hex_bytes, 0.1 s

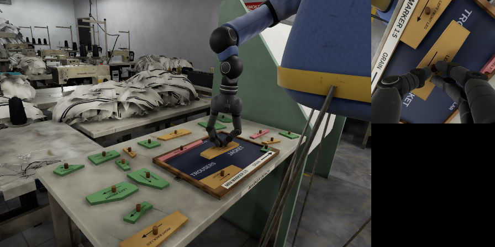R 151 334 779, -2 100 -1, -97 -2 23, 2, tips 0 -13 177, 15 13 179, -15 9 177. Base. Camera 427, 2 33 94, 100 -5 0

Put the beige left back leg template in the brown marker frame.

8FF8458267F380280AFFF800800800800800800800800800800800800
